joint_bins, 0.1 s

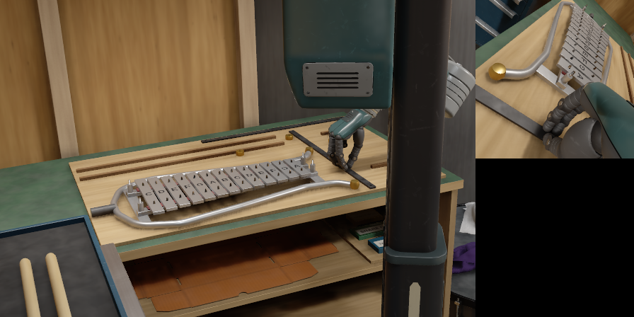R joints -47 18 67 83 89 -86 -102, 31 -517 26, 3 2 -100, 87 50 4, 1, tips 16 39 123, 23 54 125, 6 57 125, -10 41 59, -21 41 53. Torso joints 829. Base. Camera -10 1125 692, 18 -91 -37, -98 -17 -5

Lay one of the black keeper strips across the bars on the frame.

127 128 129 129 128 127 129 0 128 128 128 128 128 128 128 128 128 128 128 127 128 128 127 128 128 128 128
